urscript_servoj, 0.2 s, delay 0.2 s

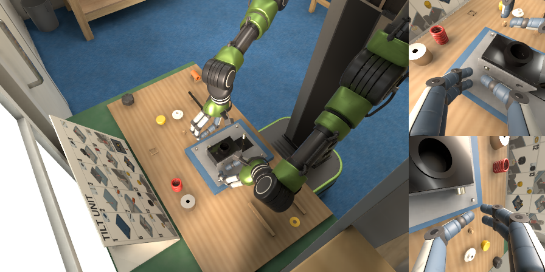R joints -26 8 76 3 -86 25, 543 -20 92, 60 4 -80, 80 -1 60, 10, tips 0 -13 143, 12 14 145, -12 15 145. L joints 10 20 42 46 -98 -9, 539 127 61, 34 -63 -70, -89 -46 -2, 13, tips 0 16 145, 12 -15 147, -12 -14 146. Torso joints 807. Base. Camera 794 456 886, -27 -49 -83, -85 53 -4
servoj([-0.4588, 0.1444, 1.3295, 0.0585, -1.5007, 0.4365]) # right
rq_move(234) # right
set_thumb([0.000, -0.013, 0.143]) # right
set_index([0.012, 0.014, 0.145]) # right
set_middle([-0.012, 0.015, 0.145]) # right
servoj([0.1750, 0.3544, 0.7370, 0.8031, -1.7085, -0.1522]) # left
rq_move(229) # left
set_thumb([0.000, 0.016, 0.145]) # left
set_index([0.012, -0.015, 0.147]) # left
set_middle([-0.012, -0.014, 0.146]) # left
set_torso([0.807])
set_base([0.000, 0.000, 0.0000])

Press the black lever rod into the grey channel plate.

servoj([-0.2848, -0.1108, 1.6145, 0.0846, -1.5177, 0.2509]) # right
rq_move(208) # right
set_thumb([0.000, -0.020, 0.146]) # right
set_index([0.012, 0.020, 0.147]) # right
set_middle([-0.012, 0.020, 0.147]) # right
servoj([0.1745, 0.3787, 0.6709, 0.7966, -1.6850, -0.1661]) # left
rq_move(206) # left
set_thumb([0.000, 0.016, 0.146]) # left
set_middle([-0.012, -0.035, 0.152]) # left
set_torso([0.806])
set_base([0.000, 0.000, 0.0002])
